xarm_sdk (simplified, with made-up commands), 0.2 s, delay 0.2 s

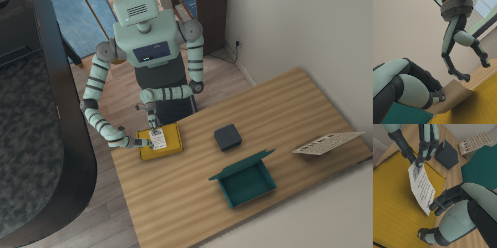R 559 -159 119, 0 0 -100, 19 98 0, 33, tips 12 17 104, 18 62 105, 3 62 105. L 487 -96 138, 71 -2 -71, -70 -10 -70, 0, tips 13 -37 104, 17 -45 105, 4 -47 104. Base. Camera 987 101 1250, -40 -1 -92, 21 97 -11
right.set_servo_cartesian([559.4, -158.7, 119.1, 179.8, -0.2, 169.3])
right.set_gripper_position(351)
right.move_thumb(12.4, 16.5, 104.0)
right.move_index(17.6, 62.4, 104.9)
right.move_middle(3.4, 62.5, 105.0)
left.set_servo_cartesian([487.3, -95.5, 137.8, -135.1, -4.7, -86.6])
left.set_gripper_position(0)
left.move_thumb(12.7, -37.1, 103.8)
left.move_index(17.5, -45.3, 104.9)
left.move_middle(3.8, -46.7, 104.0)
base.move(0.0, 0.0, 0.0)

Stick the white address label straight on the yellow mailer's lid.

right.set_servo_cartesian([557.9, -95.5, 94.9, 179.8, -0.2, 169.8])
right.set_gripper_position(356)
right.move_thumb(12.3, 16.3, 104.0)
right.move_index(17.6, 62.6, 104.9)
right.move_middle(3.4, 63.1, 104.8)
left.set_servo_cartesian([472.5, -93.8, 103.4, -135.3, -4.7, -86.7])
left.move_thumb(13.5, -45.4, 100.6)
left.move_index(16.9, -37.5, 101.8)
left.move_middle(3.9, -42.6, 102.1)
base.move(0.0, 0.1, 0.0)
